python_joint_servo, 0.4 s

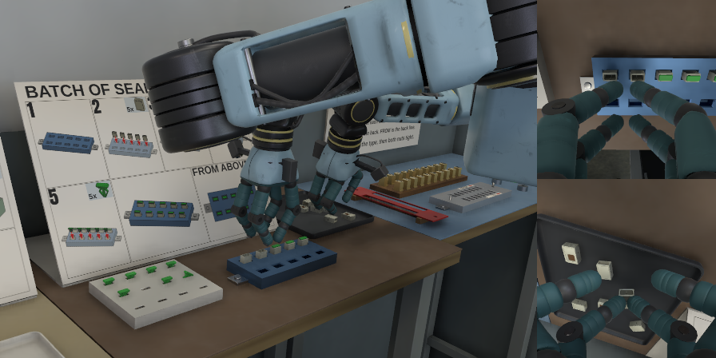R joints 31 55 -54 122 39 -96 -33, 410 -263 46, 19 -23 -96, 6 97 -22, 37, tips 19 -26 111, 19 27 111, -19 8 128, -19 -8 128. L joints 69 16 -88 95 -110 88 -27, 409 -14 69, 0 -1 -100, -29 -96 0, 5, tips 19 11 132, 19 -11 131, -19 -10 131, -19 10 131. Torso joints 738. Base. Camera 2 727 394, 46 -84 -27, -86 -50 8
right.servo_j([0.534, 0.968, -0.934, 2.127, 0.689, -1.679, -0.582])
right.gripper.move(0.037)
right.move_thumb(0.019, -0.026, 0.111)
right.move_index(0.019, 0.027, 0.111)
right.move_middle(-0.019, 0.008, 0.128)
right.move_ring(-0.019, -0.008, 0.128)
left.servo_j([1.209, 0.271, -1.538, 1.661, -1.928, 1.530, -0.473])
left.gripper.move(0.005)
left.move_thumb(0.019, 0.011, 0.132)
left.move_index(0.019, -0.011, 0.131)
left.move_middle(-0.019, -0.010, 0.131)
left.move_ring(-0.019, 0.010, 0.131)
torso.move(0.738)
base.move(0.000, 0.000, 0.000)

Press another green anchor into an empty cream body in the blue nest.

right.servo_j([0.635, 1.039, -1.109, 2.242, 0.620, -1.630, -1.266])
right.gripper.move(0.036)
right.move_index(0.019, 0.026, 0.110)
right.move_middle(-0.019, 0.003, 0.126)
right.move_ring(-0.019, -0.004, 0.126)
left.servo_j([1.223, 0.448, -1.520, 1.728, -1.898, 1.517, -0.581])
left.gripper.move(0.006)
left.move_thumb(0.019, 0.011, 0.131)
